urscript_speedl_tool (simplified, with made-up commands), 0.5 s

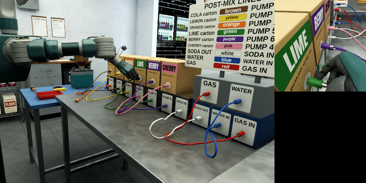R -4 204 1261, 53 78 34, 55 -1 -83, 14, tips 14 27 125, 16 67 125, 6 43 74, -10 40 66, -22 39 60. Base. Camera 1195, 1 23 97, 100 -3 0

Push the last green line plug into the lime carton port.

speedl(in_tool([-0.004, 0.004, -0.001, 0.04, 0.02, -0.06]), a=5)
rq_move(218)
set_thumb([0.000, 0.000, 0.000])
set_index([0.001, 0.003, 0.000])
set_middle([0.000, 0.000, 0.000])
set_ring([0.000, 0.000, 0.000])
set_little([0.000, 0.000, 0.000])
set_base([0.000, 0.000, 0.000])
